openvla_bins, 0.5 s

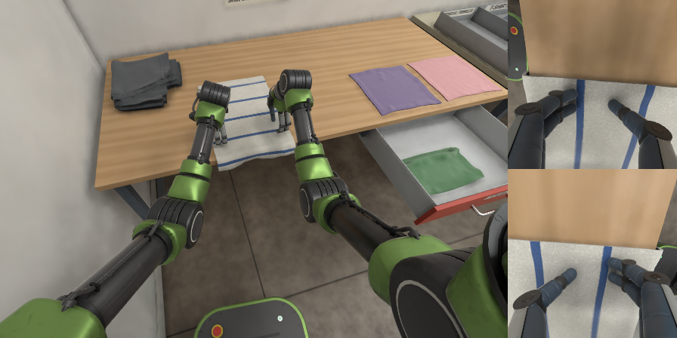R 89 -172 915, 0 57 82, 43 74 -52, 44, tips 0 -31 146, 12 30 147, -12 30 146. L -126 -124 881, 0 57 82, -28 -79 55, 44, tips 0 31 145, 12 -30 146, -12 -30 146. Base. Head -10 55. Camera 1472, 0 -57 -82

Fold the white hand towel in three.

128 130 130 128 128 128 75 128 132 128 128 124 127 128 125 128 128 130 130 128 128 128 74 128 124 128 128 130 128 128 132 128 128 128 128 128 128
